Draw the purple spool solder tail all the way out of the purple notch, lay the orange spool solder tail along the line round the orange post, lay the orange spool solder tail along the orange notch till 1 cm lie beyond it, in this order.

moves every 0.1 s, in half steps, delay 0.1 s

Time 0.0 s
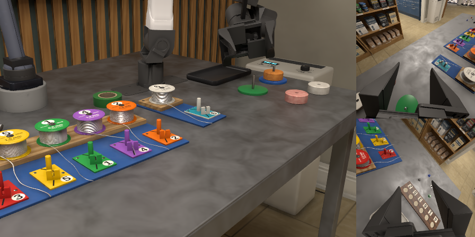C521 R409551341579560486521452415075 L542551464504547412401511502075

hold
L500500494501506496500
L496502472504524480500
L489506430506556452500
L474512380504592422500
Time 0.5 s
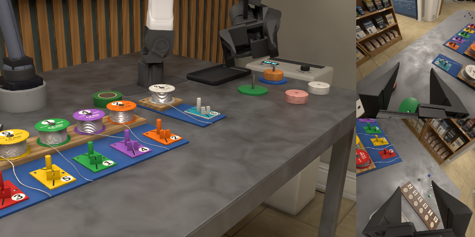C521 R409551341579560486521452415075 L541551461498549413403520514075

L449518337494620400500
L412524300477640385500
L370524281461648384500
L334520291448640399500
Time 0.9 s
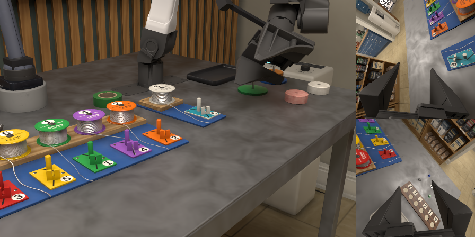C521 R409551341579560486521452415075 L531555427466557425479573565075

L320514325446620422500
L335510371454594443500
L390502428472554469500
L449500468487522488500
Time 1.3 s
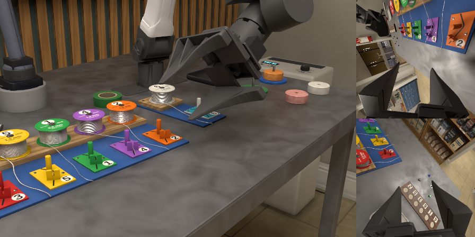C521 R409551341579560486521452415075 L499558395443558442558579521075

L486504490497504497500
hold
hold
L495518496504498501460
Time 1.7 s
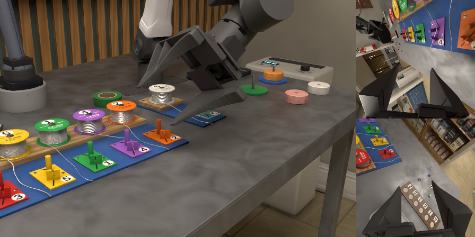C521 R409551341579560486521452415075 L495558393441558443562577515075

L489536495504498499460
L485552496506494500460
L481558494508494500472
L478556496508494502500
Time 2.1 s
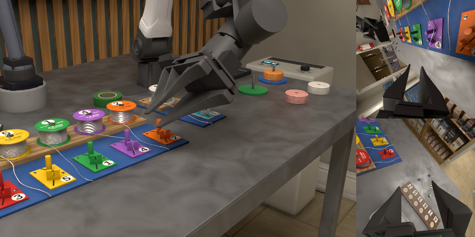C521 R409551341579560486521452415075 L493565393442560444562576517016

L481552494506494502500
L486540498506496500500
L492528500
L496516501
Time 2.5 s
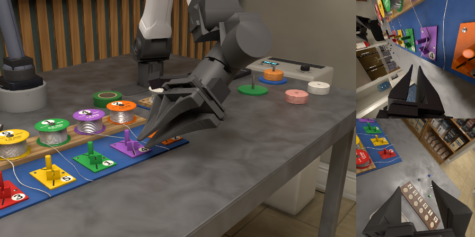C521 R409551341579560486521452415075 L490573392444562445561576522014

hold
hold
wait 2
L493512504502502501500
L488518507502504499500
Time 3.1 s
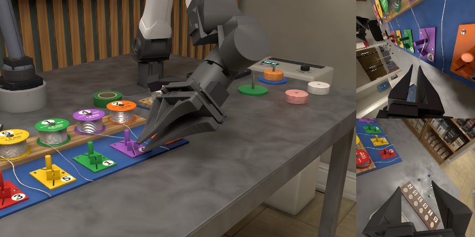C521 R409551341579560486521452415075 L489574392444562445561576522014

L484518506504502499500
L483516501
L484512499502500501500
L485508500
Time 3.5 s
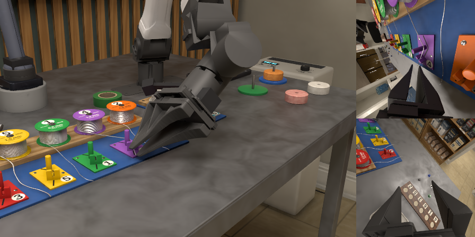C521 R409551341579560486521452415075 L486577393443563447562575523014

L490506499
L492506500
L496504499
hold
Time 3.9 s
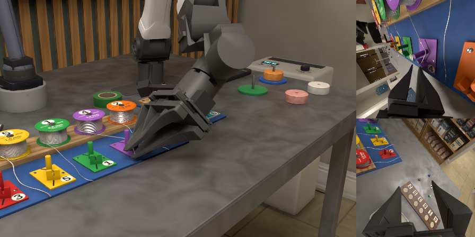C521 R409551341579560486521452415075 L485577393443563447562575523014

hold
hold
hold
L498502499500500500485
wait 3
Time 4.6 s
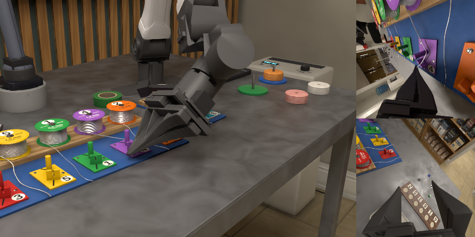C521 R409551341579560486521452415075 L485577393443563447562575522000

L502494501
L507476504500496500500
L506454508500492500500
L507430510498488499500
L500426508498486499500
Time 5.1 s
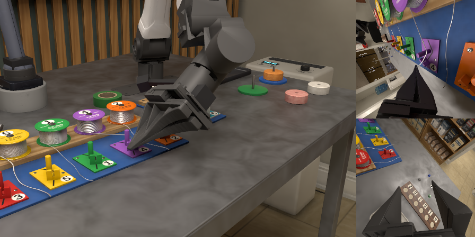C521 R409551341579560486521452415075 L485574394444563446561575524000

L487436502499484498500
L482464489501480498500
L482500470502476499500
L490532462501476498500
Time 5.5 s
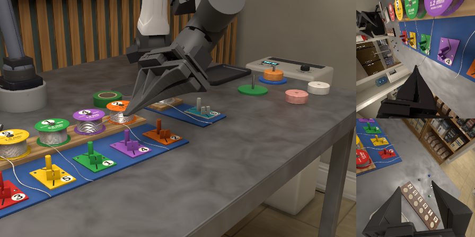C521 R409551341579560486521452415075 L483562394451563440559575530000

L504552466498478499500
L514562475498480499500
L513564485501486498500
L513554491501488498500
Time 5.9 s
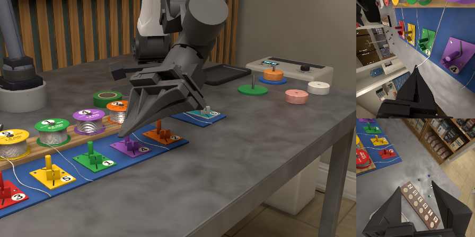C521 R409551341579560486521452415075 L483570387461563433554575539000

L506536495
L503522497500496500500
hold
hold
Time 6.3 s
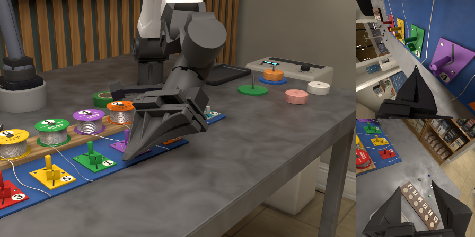C521 R409551341579560486521452415075 L485578386464563431552575541000

hold
L502504499501498498515
hold
L502504499500498500500
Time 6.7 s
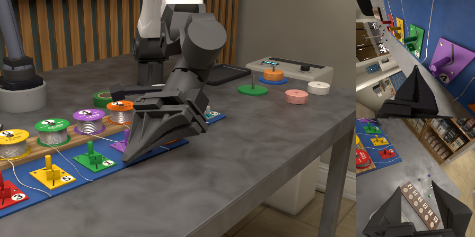C521 R409551341579560486521452415075 L485578386465563431552574542012

hold
L505498504
L516490511498500499500
L527482522
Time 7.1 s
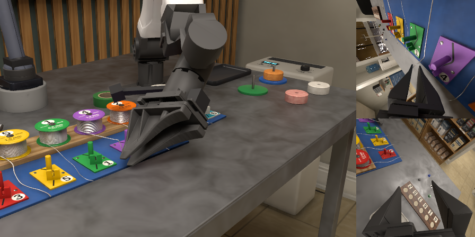C521 R409551341579560486521452415075 L486578386465563431552574542015

L541480537
L554480549
L560484557501500498500
L559490557
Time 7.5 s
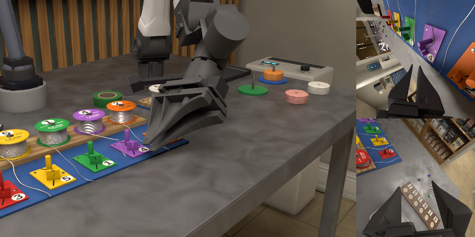C521 R409551341579560486521452415075 L495575394466563430552575541015

L546496551502498501500
L529504537502498501500
L514512525
L501514511502500501500
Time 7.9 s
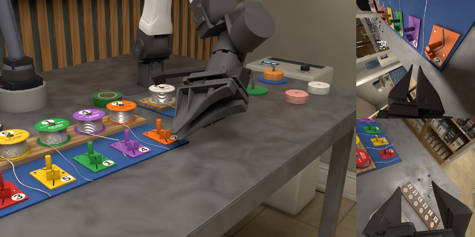C521 R409551341579560486521452415075 L503575402467564430552574543015

L489512501
L490508497502500501500
hold
hold
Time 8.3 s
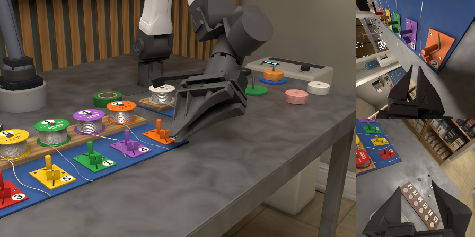C521 R409551341579560486521452415075 L502576402467564431552573543015

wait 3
L493508494
L491510489501500502500
L489512486
L489512486499500502500
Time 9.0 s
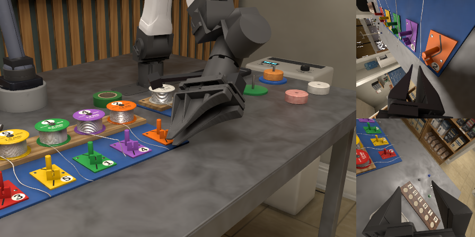C521 R409551341579560486521452415075 L501577402467564431552574544015

L489510486
L491506489
L492504493
L495504496
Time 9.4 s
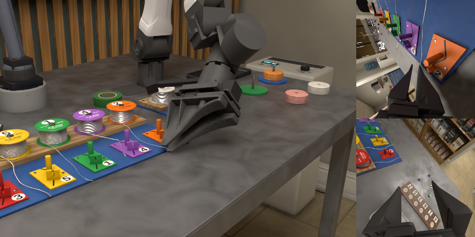C521 R409551341579560486521452415075 L499579399466564431551574543015

L497506497
L498506499
hold
hold
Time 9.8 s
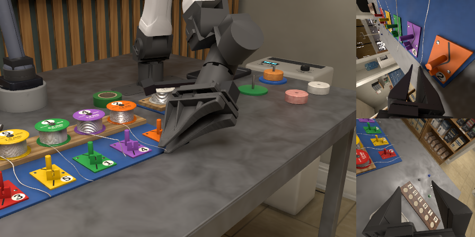C521 R409551341579560486521452415075 L498579399466564431551574543015

hold
L498506501
L498508501
hold
L499508502
hold
hold
L498506501
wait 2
L499506502502500501485
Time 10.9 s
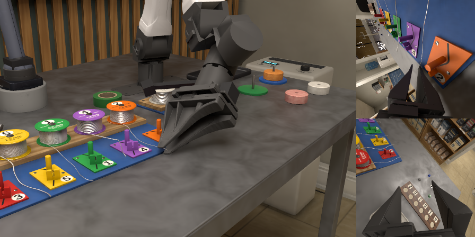C521 R409551341579560486521452415075 L498579399466564431551574543015

hold
hold
hold
L503494505502498501500
L512474510501494498500
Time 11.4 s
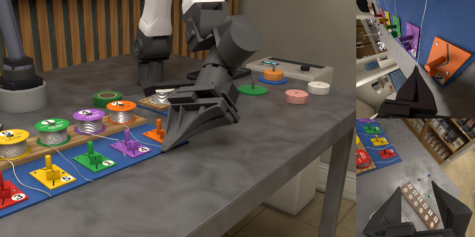C521 R409551341579560486521452415075 L498580399466564431551574543000

L519452520501490498500
L525438536501486498500
L527440556501482498500
L528454575501480496500
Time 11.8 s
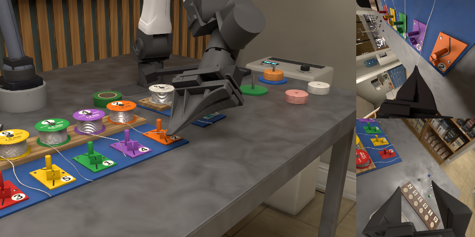C521 R409551341579560486521452415075 L501572402471564429550574546000

L529478579503480497500
L526502576505480497500
L523526557504482499500
L518548530504488501500
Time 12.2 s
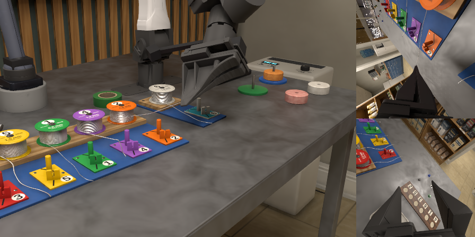C521 R409551341579560486521452415075 L507566416482565426545572553000

L510554503502496501500
L498544479500510500500
L491524466499520502500
L486508461501530504500
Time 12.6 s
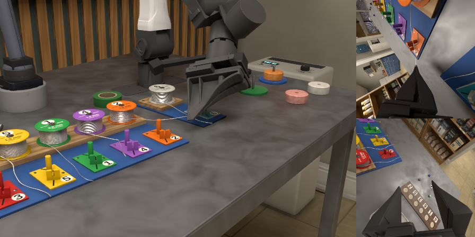C521 R409551341579560486521452415075 L509575418484566427543572555000

L482496461500536506500
L479492465500540506500
L477494471500540506500
L476494474500540506500
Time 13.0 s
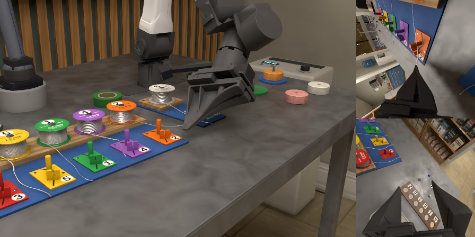C521 R409551341579560486521452415075 L506575411465565433552573544000

L475496478500538506500
L476496481500536506500
L482498484499528504500
L487498486499520504500
